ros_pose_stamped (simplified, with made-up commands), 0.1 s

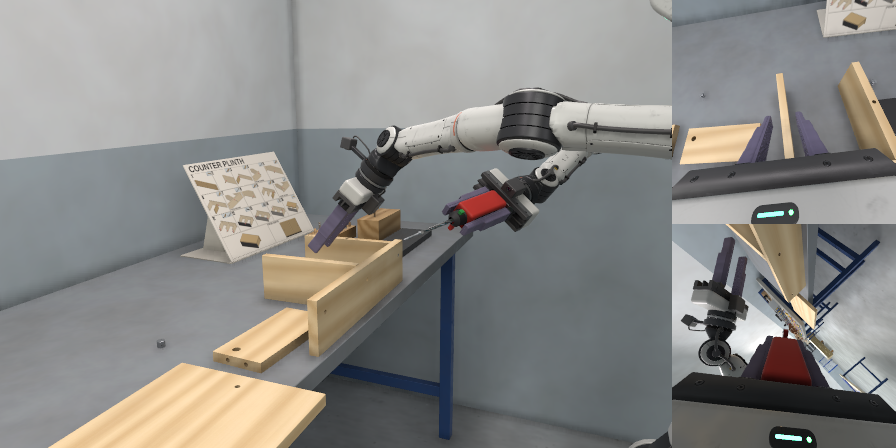R 505 57 201, 46 88 -13, -73 28 -62, 42. L 780 93 140, 64 1 -77, 1 -100 0, 44. Base. Camera 261 1071 420, 43 -88 -21, -90 -44 -3
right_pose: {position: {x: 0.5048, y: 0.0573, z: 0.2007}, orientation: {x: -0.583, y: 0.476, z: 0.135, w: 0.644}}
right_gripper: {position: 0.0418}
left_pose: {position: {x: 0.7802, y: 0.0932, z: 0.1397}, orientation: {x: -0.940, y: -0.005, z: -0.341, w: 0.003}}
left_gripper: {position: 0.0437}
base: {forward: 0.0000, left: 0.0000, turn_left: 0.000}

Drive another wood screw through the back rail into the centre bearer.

right_pose: {position: {x: 0.5120, y: 0.0699, z: 0.1887}, orientation: {x: -0.515, y: 0.511, z: 0.135, w: 0.674}}
right_gripper: {position: 0.0318}
left_pose: {position: {x: 0.7799, y: 0.0933, z: 0.1401}, orientation: {x: -0.940, y: -0.005, z: -0.341, w: 0.003}}
base: {forward: 0.0000, left: -0.0001, turn_left: 0.000}
